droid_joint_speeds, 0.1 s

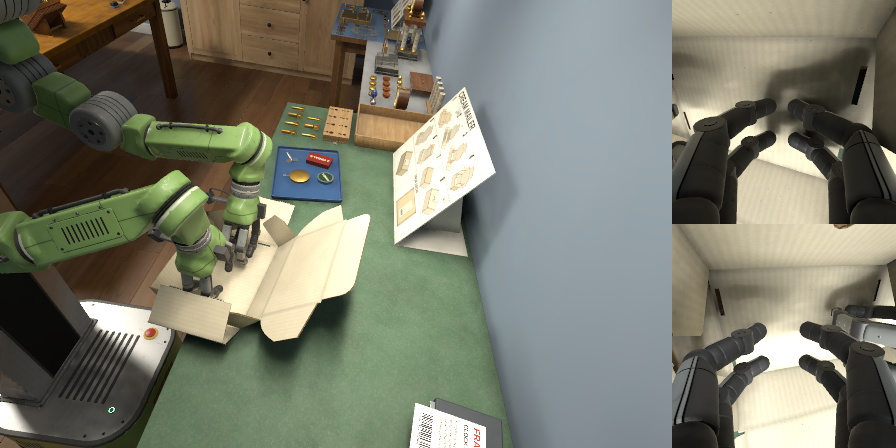R joints -15 -13 71 51 60 -129 -17, 499 -26 887, 4 24 -97, 13 96 24, 30, tips 18 -23 147, 18 23 147, -18 23 147, -18 -23 146. L joints -5 -8 67 40 62 -122 -47, 516 76 839, -4 -34 -94, 12 93 -34, 10, tips 19 11 144, 18 -15 147, -18 -15 147, -18 12 145. Torso joints 701. Base. Camera 715 -446 1495, 1 71 -70, 99 10 12

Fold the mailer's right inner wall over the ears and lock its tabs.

[0.00, 0.00, 0.00, 0.00, 0.00, 0.00, 0.00, 0.76, 0.000, 0.000, 0.000, 0.000, 0.000, 0.000, 0.000, 0.000, 0.000, 0.000, 0.000, 0.000, 0.00, 0.00, 0.00, 0.00, 0.00, 0.00, 0.00, 0.84, 0.000, 0.000, 0.000, 0.000, 0.000, 0.000, 0.000, 0.000, 0.000, 0.000, 0.000, 0.000, 0.000, 0.000, 0.000, 0.00]
